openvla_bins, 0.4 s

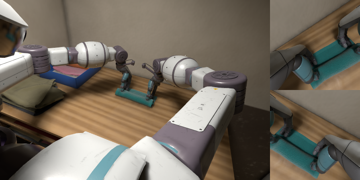R 91 45 1052, -33 92 20, 27 -11 96, 31, tips 22 32 153, 30 83 154, 6 84 155. L -74 -10 1104, -18 97 16, -35 9 -93, 31, tips 22 -33 153, 30 -84 155, 6 -84 154. Base. Camera 683, 9 -81 -58

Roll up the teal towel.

131 126 132 152 133 115 66 128 128 128 128 128 128 128 128 128 130 125 132 153 139 126 65 128 128 128 128 128 128 128 128 128 128 128 128
